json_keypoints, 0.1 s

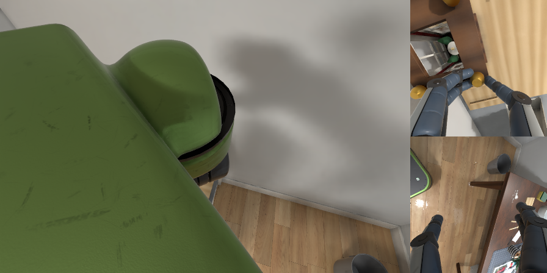R 339 -316 111, 40 -15 -90, 85 -31 43, 126, tips 0 -75 146, 12 74 147, -12 74 147. L 33 821 210, 3 2 -100, -90 -44 -4, 18, tips 0 18 145, 12 -17 147, -12 -17 146. Base. Head 68 55. Camera 58 71 998, 22 53 -82, 93 -38 0
{"right": {"points": [290.9, -298.3, 219.4, 277.0, -293.2, 79.7, 401.0, -338.6, 142.1], "thumb": [0.0, -74.9, 145.6], "index": [11.5, 73.7, 146.7], "middle": [-11.5, 73.7, 146.7]}, "left": {"points": [29.0, 818.7, 329.9, 15.9, 812.8, 209.2, 49.8, 829.5, 210.7], "thumb": [0.0, 17.5, 145.0], "index": [11.5, -17.3, 146.8], "middle": [-11.5, -17.4, 146.4]}, "base": [0.0, 0.0, 0.000], "head": [1.181, 0.952]}

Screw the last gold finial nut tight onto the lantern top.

{"right": {"points": [291.0, -298.4, 219.4, 276.9, -293.2, 79.7, 401.0, -338.7, 142.0], "index": [11.5, 73.6, 146.8], "middle": [-11.5, 73.6, 146.8]}, "left": {"points": [27.4, 819.5, 332.7, 20.4, 818.1, 212.4, 42.8, 823.8, 213.2], "thumb": [0.0, 12.1, 143.1], "index": [11.5, -11.8, 144.8], "middle": [-11.5, -13.6, 145.3]}, "base": [0.1, -0.1, 0.000]}
